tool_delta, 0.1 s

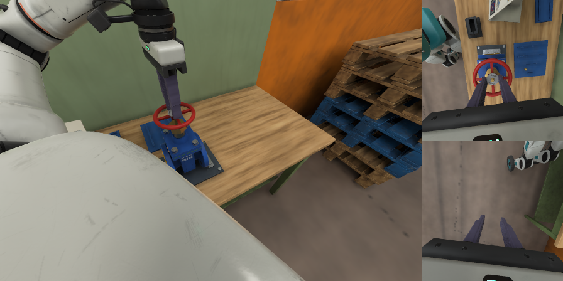R 650 198 -219, 0 100 0, -44 0 90, 45. L -104 237 323, -2 100 0, -54 -1 84, 33. Base. Head 40 49. Camera 1325, 0 75 66, 100 0 0

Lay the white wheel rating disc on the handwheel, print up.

L500500500500500500513
